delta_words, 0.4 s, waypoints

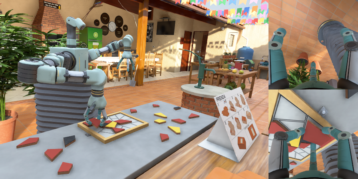R -171 395 906, -3 99 13, -82 -10 57, 50, tips 0 -33 146, 30 17 146, -28 16 146. L -56 201 1604, 0 100 0, 19 0 -98, 142, tips 0 82 147, 71 -41 147, -71 -41 147. Base. Camera 454, 1 23 97, 100 -6 0

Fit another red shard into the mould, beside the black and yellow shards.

R right 2 down 11 tipaway 1 cw 1 tipright 1 close 14t500503499i495497498m505498498 L right 0 B500500500
